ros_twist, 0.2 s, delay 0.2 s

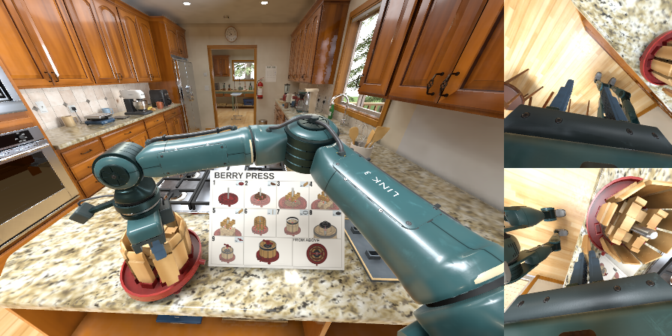R 400 88 195, 0 0 -100, 98 22 -1, 6. L 377 425 270, -1 2 -100, 15 -99 -2, 52. Base. Camera 116 -28 526, 83 -28 -48, -31 -95 0

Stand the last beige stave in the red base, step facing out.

right_twist: {linear: {x: 0.029, y: 0.013, z: -0.014}, angular: {x: -0.02, y: -0.01, z: 0.00}}
right_gripper: {position: 0.000}
left_twist: {linear: {x: 0.000, y: 0.000, z: 0.000}, angular: {x: 0.00, y: 0.00, z: 0.00}}
left_gripper: {position: 0.052}
cmd_vel: {linear: {x: 0.000, y: 0.000}, angular: {z: 0.00}}
